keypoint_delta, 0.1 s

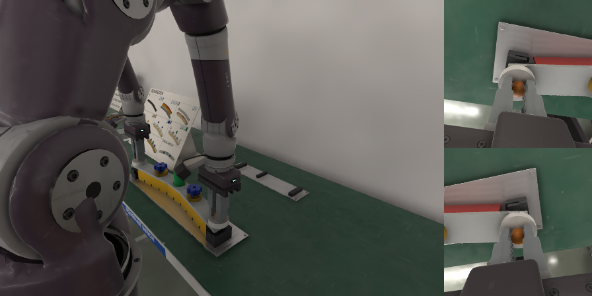R -2 363 499, 0 100 1, 66 1 -75, 17. L -291 363 825, 1 100 0, 67 -1 -75, 17. Base. Camera 453, 1 37 93, 100 -2 0

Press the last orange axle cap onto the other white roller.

R500502500511499485489499511 L501502501487500512509500487 B500500500
